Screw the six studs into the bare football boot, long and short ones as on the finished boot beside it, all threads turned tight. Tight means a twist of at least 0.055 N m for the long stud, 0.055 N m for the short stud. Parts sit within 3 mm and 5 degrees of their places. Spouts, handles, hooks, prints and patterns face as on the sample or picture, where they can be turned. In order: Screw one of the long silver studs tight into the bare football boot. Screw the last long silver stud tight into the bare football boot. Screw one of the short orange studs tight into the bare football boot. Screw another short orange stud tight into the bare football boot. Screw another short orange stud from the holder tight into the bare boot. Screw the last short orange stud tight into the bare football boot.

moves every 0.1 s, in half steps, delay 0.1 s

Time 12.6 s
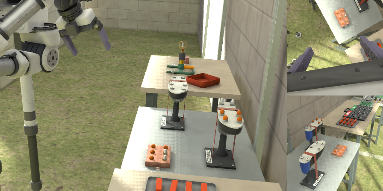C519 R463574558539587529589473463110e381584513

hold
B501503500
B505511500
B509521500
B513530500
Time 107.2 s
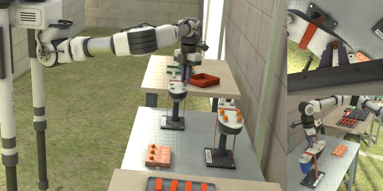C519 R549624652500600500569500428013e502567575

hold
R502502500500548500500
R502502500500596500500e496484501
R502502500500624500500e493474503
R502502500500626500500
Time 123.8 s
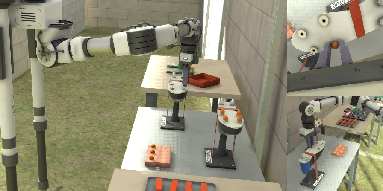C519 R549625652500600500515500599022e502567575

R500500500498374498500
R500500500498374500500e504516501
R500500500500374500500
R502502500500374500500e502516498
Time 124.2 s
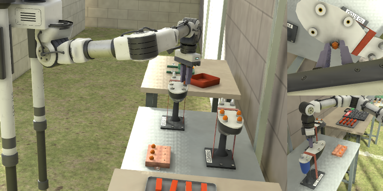C519 R549625652500600500426500568022e503572575

R500502500500372498500
R500500500500372498500e502512500
R500500500500374498500
R500500500500374498500e502510500
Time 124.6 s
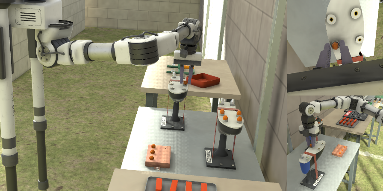C519 R549625652500600500401500487022e503575575

R500500500500374498500
R500500500500374498500e502510500
R500502500500374498500
R500500500498372498500e502506502
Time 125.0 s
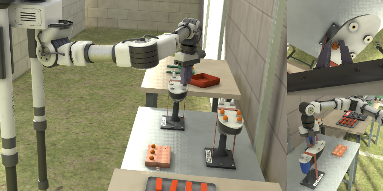C519 R549625652500600500437500422022e504577575

R500500500498372498500
R500500500500374500500e502506502
R500500500500382500478
R500500500500422500500
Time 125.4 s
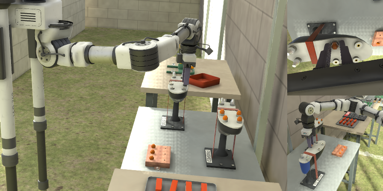C519 R549625652500600500519500402022e504579575

R500500500500466498500
hold
R500500500500500500500
R500500498
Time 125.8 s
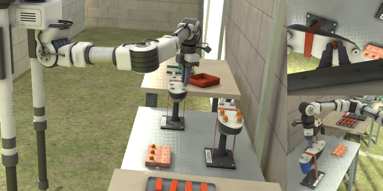C519 R549625652500600500543500410013e504580575

hold
hold
R500500498500550502500e498488500
R500500498500598502500
R500500498500624502500
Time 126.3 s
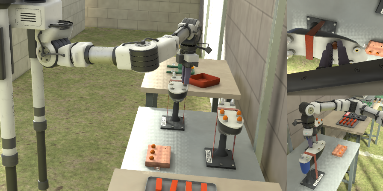C519 R549625652500600500523500403013e504580575

R500500498500626502500e498490498
R500500498499628504500
R500500498499628504500e498486500
R500500498501628504500
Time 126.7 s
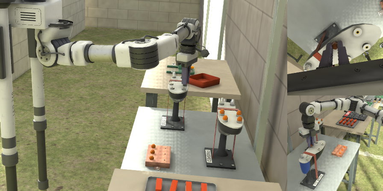C519 R549625652501600500441501419013e504578575

R500500498501628504500e498482502
R500500500501628504500
R500500500501628504500
R500500500501628504500e498488500
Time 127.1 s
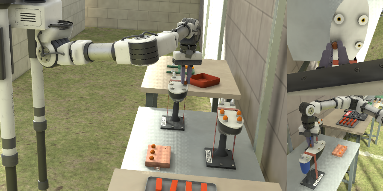C519 R549625652501600499400501504013e503574575

R500500500504628503500
R500500500504628503500e496482499
R500500500504628503500
R500500500504626503500e496482499
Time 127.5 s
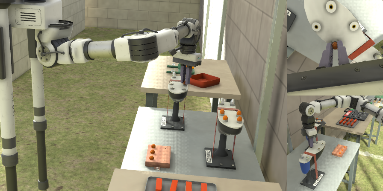C519 R549625652501600499439502579013e503571575

R500500500504626503500
R502500500504626503500e494478499
R502500500504626503500
R502500500504628501500e494476501
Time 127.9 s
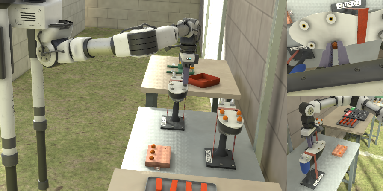C519 R549625652500600499521501598013e502567576

R500498500502628500500
R500498500502626500500e494476501
R500498500502626500500
R500498500502626500500e491472502
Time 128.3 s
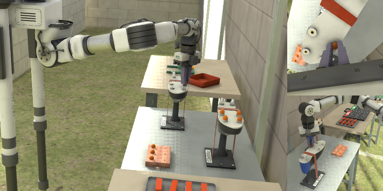C519 R549625652500600499583501556013e501563576

R500498500502618500510
R500498500502578500509
R500498500502534500500
hold
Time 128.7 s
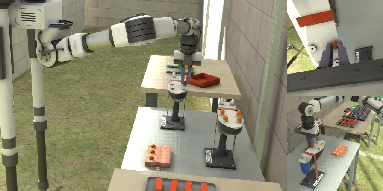C519 R549625652500600499600500491013e500559577

hold
R500500500
hold
hold
hold
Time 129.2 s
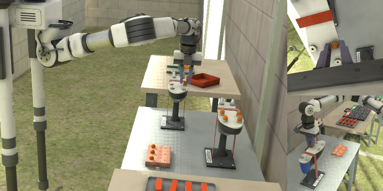C519 R549625652500600500600500491022e500559577

R500500500500452500500e502508498
R500500500500404498500
R500500498500376498500e505524493
R500500500500374498500
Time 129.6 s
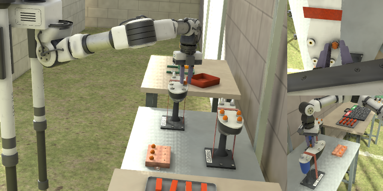C519 R549625652500600500591500542022e501562576

R500500498500372500500e505520497
R500502500500372500500
R500500500498374498500e505524497
R500500500500374498500e505524497
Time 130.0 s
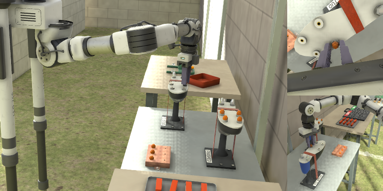C519 R549625652500600500536500593022e502566575

R500500500500374498500
R500500498500374500500e504520499
R500500500500374498500
R500500500498374498500e504510503
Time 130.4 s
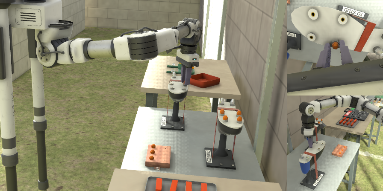C519 R549625652500600500443500582022e503571575

R500502502500372498500
R500500500500372500500e504512503
R500500500500374500500
R500500500500374498500e502512500
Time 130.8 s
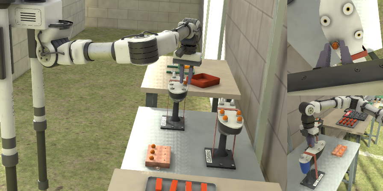C519 R549625652499600500402499519022e503574575

R500500500500374498500
R500500500500374498500e502510500
R500500500500374498500
R500500500500372498500e500508498
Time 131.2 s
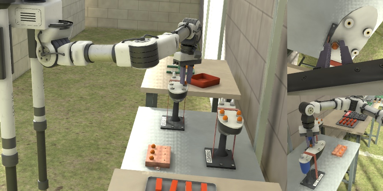C519 R549625652500600500429500429022e504577575

R500500500500372498500
R500500500500374498500e503508505
R500500500500374498500
R500500500500382498478e502506502
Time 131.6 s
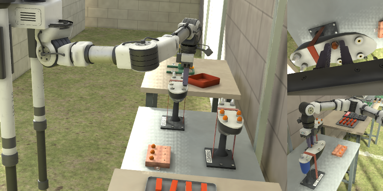C519 R549625652500600500509500400022e504580575

R500500500500422498500
R500500500500466500500
hold
hold
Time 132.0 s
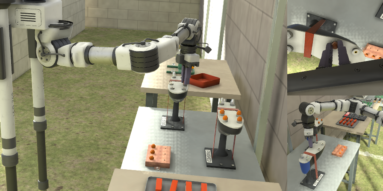C519 R549625652500600500543500410013e504580575

hold
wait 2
R500500498498550500500
R500500498498598502500e500490502
R500500498500626502500
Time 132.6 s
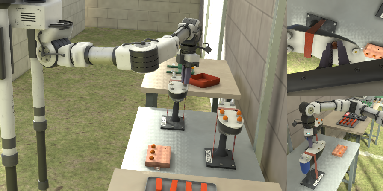C519 R549625652500600500524500403013e504580575

R500500498500626502500e498482500
R500500498499628504500
R500500498499628504500
R500500498499628504500e500490502
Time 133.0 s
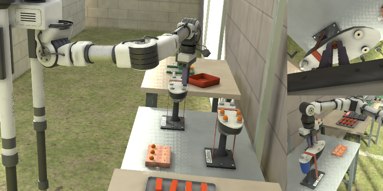C519 R549625652501600500441501419013e504578575

R500500498501628504500
R500500498501628504500e498480502
R500500498501628504500
R500500498501628504500e496480499
